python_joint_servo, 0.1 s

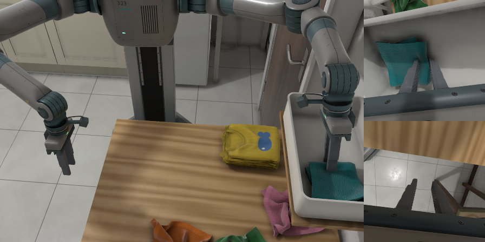R joints 102 36 -116 100 89 -66 -23, 654 -211 152, 14 -1 -99, 99 -7 14, 38. L joints 112 49 -113 54 98 -79 -90, 766 590 341, 26 11 -96, -96 7 -26, 27. Torso joints 725. Base. Camera 1388 198 1184, -68 -2 -74, -2 100 -1
right.servo_j([1.783, 0.633, -2.027, 1.744, 1.554, -1.158, -0.402])
right.gripper.move(0.038)
left.servo_j([1.957, 0.856, -1.970, 0.945, 1.703, -1.371, -1.573])
left.gripper.move(0.027)
torso.move(0.725)
base.move(0.000, 0.000, 0.000)

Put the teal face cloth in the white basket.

left.servo_j([1.980, 0.854, -1.973, 0.944, 1.702, -1.424, -1.579])
